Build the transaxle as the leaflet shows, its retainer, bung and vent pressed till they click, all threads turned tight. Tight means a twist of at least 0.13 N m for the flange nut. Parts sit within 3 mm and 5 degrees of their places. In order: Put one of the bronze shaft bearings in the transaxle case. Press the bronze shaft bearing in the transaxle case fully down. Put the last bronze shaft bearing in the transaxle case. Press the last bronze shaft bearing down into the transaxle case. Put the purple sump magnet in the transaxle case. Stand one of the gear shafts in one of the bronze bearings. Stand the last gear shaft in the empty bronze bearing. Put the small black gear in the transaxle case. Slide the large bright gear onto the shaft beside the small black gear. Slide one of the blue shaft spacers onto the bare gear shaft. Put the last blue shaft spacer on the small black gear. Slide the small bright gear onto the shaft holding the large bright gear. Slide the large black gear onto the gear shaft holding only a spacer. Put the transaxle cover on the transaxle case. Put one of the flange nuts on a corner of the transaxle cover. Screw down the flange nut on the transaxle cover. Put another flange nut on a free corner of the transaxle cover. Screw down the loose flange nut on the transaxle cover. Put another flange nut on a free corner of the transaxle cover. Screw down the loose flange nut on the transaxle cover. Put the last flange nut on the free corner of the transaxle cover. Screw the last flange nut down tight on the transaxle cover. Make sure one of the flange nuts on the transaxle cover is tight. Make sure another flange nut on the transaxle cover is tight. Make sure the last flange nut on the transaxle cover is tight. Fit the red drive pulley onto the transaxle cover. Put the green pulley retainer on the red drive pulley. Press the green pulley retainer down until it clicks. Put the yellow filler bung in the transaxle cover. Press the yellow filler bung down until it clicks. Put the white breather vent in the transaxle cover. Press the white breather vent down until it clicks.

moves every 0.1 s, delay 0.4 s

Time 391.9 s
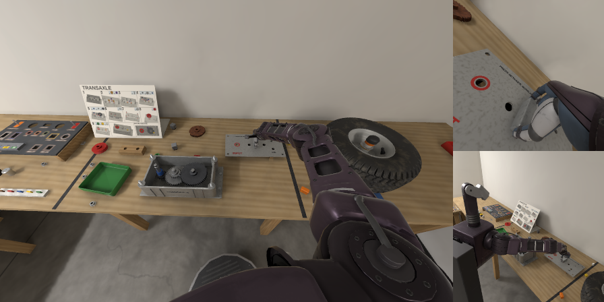C549 R537653396500600500501500600035t513508605i513574605m505538553r492534548l482534543e556572319 E480550

hold
hold
hold
R500492498
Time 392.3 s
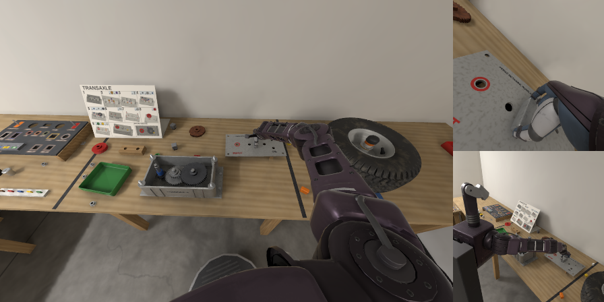C549 R537652397500600500501500600035t512508605i513574605m505538552r492535547l482535543e556572319 E480550

R500488498
R499485498
R499483497
R499483498
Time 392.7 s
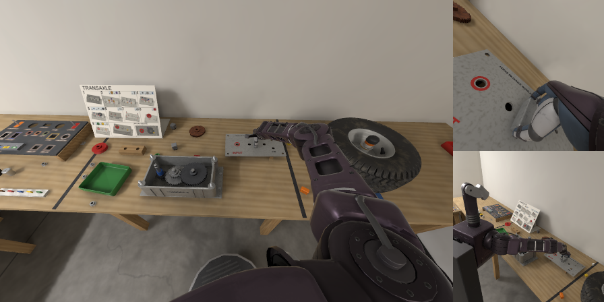C549 R537652397500600500501500600035t512508605i513574605m505538552r492535547l481535543e556572319 E480550

R499485498
R499487497
R499488498
R499491498
